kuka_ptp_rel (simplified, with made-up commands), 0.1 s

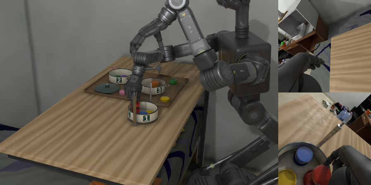R joints 78 19 -69 85 70 -65 0, 552 32 74, 0 0 -100, 50 87 0, 27, tips 15 17 124, 14 75 125, 7 45 63, -10 42 56, -22 42 51. L joints 107 43 -41 83 65 -115 26, 525 319 424, 0 0 -100, -100 0 0, 96, tips 15 12 123, 21 -106 124, 4 -106 125, -13 -107 122, -28 -104 102. Torso joints 214. Base. Camera 673 1602 832, -8 -91 -41, -100 9 1

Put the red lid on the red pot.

R: PTP_REL {A1 -0.24, A2 -0.33, A3 -0.52, A4 -0.28, A5 -0.50, A6 -0.15, A7 0.15}
R: GRIP(12.4)
